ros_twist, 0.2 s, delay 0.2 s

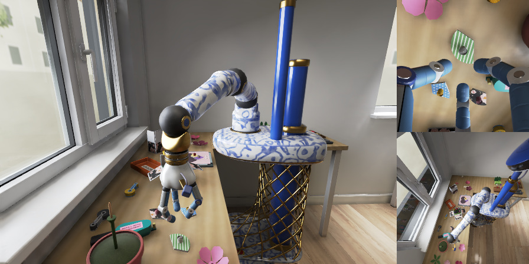R 291 597 102, 1 0 -100, 100 -6 1, 32, tips 0 -24 146, 21 12 147, -21 12 146. Base. Camera 176 1044 445, 13 -96 -26, -99 -13 -2

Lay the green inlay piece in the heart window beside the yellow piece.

twist: {linear: {x: 0.000, y: 0.001, z: -0.006}, angular: {x: 0.00, y: 0.00, z: 0.00}}
gripper: {position: 0.029}
thumb: {thumb_x: 0.000, thumb_y: 0.010, thumb_z: 0.000}
index: {index_x: -0.010, index_y: -0.006, index_z: 0.000}
middle: {middle_x: 0.011, middle_y: -0.005, middle_z: 0.000}
cmd_vel: {linear: {x: 0.000, y: 0.000}, angular: {z: 0.00}}
